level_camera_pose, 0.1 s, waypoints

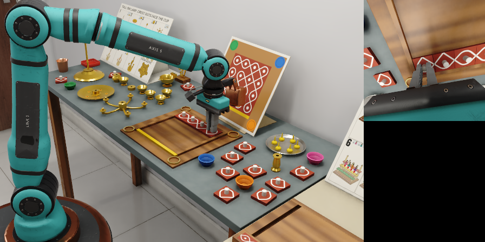R 99 669 1229, 0 100 0, -63 0 78, 11. Camera 703, 0 46 89, 100 0 0
R525667557500600500437500578011

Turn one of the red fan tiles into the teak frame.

R525667557500600500437500578032
